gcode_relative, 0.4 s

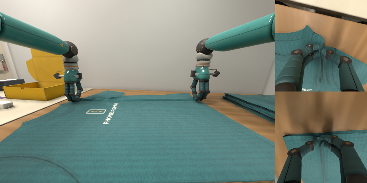R 668 -305 27, 0 0 -100, -100 0 0, 15, tips 0 -17 145, 12 15 146, -12 15 146. L 665 313 16, -1 1 -100, 100 0 -1, 0, tips 0 8 142, 12 -9 145, -12 -8 144. Base. Head 0 15. Camera 192 0 183, 97 0 -26, 0 -100 0

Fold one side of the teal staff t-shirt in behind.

T1 G91 G1 X3.9 Y1.7 Z2.9 A0.0 B0.5 C0.0 S75.6
T1 M100 (thumb) 0.0 -18.8 0.1
T1 M100 (index) 0.0 21.0 0.0
T1 M100 (middle) 0.0 18.5 0.3
